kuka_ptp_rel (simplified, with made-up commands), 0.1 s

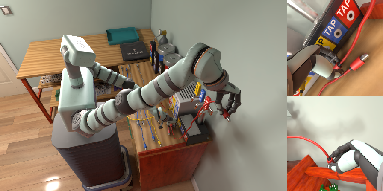R joints 134 55 -66 12 104 -119 13, 523 -471 686, 1 -32 -95, 100 1 0, 9, tips 12 28 104, 20 51 106, 4 49 106. L joints 67 1 -72 50 41 -71 90, 564 -79 18, 7 7 -100, -99 11 -6, 20, tips 12 -23 104, 20 -55 105, 6 -55 105. Torso joints 296. Base. Camera 202 -747 1114, 16 67 -72, 97 -23 -1

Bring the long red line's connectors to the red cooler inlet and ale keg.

R: PTP_REL {A1 0.01, A2 -0.06, A3 -0.02, A4 -0.10, A5 -0.03, A6 0.06, A7 -0.07}
R: GRIP(0.0)
L: GRIP(11.1)
L: SET_thumb({thumb_x -0.9, thumb_y -0.5, thumb_z -0.1})
L: SET_index({index_x 0.0, index_y 1.8, index_z 0.1})
L: SET_middle({middle_x 0.0, middle_y 1.0, middle_z 0.1})
